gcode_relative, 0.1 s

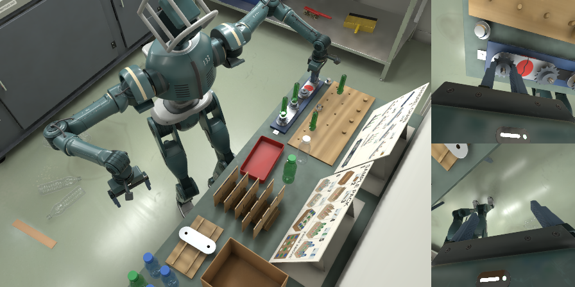R 356 -419 199, 0 0 -100, 0 -100 0, 110. L 197 612 58, -1 0 -100, 34 -94 0, 29. Base. Camera 1091 -471 1350, -52 29 -80, 55 83 -6

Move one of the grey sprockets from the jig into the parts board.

T2 G91 G1 X0.0 Y0.0 Z6.5 A0.0 B0.0 C0.0 S19.4
